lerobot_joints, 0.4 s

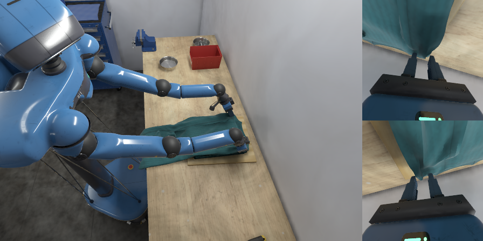R joints -5 59 35 6 -64 5, 837 -133 968, 49 13 -86, -2 99 14, 31. L joints -7 60 33 4 -63 8, 837 116 969, 48 -12 -87, -1 99 -14, 30. Torso joints 668. Base. Camera 372 -625 1991, 11 57 -81, 99 -15 3
{"right_j1.pos": -4.7, "right_j2.pos": 59.1, "right_j3.pos": 34.7, "right_j4.pos": 5.8, "right_j5.pos": -64.1, "right_j6.pos": 4.6, "right_grip.pos": 32, "left_j1.pos": -6.5, "left_j2.pos": 60.1, "left_j3.pos": 32.9, "left_j4.pos": 3.8, "left_j5.pos": -63.3, "left_j6.pos": 8.2, "left_grip.pos": 32, "t1.pos": 668.3, "forward.pos": 0.0, "left.pos": 0.0, "turn_left.pos": 0.0}

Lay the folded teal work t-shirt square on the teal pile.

{"right_j1.pos": -5.1, "right_j2.pos": 52.8, "right_j3.pos": 55.9, "right_j4.pos": 4.5, "right_j5.pos": -78.4, "right_j6.pos": -4.1, "right_grip.pos": 47, "left_j1.pos": -6.6, "left_j2.pos": 53.6, "left_j3.pos": 54.4, "left_j4.pos": 3.4, "left_j5.pos": -77.6, "left_j6.pos": -1.2, "left_grip.pos": 47, "t1.pos": 668.3, "forward.pos": 0.0, "left.pos": 0.0, "turn_left.pos": 0.0}
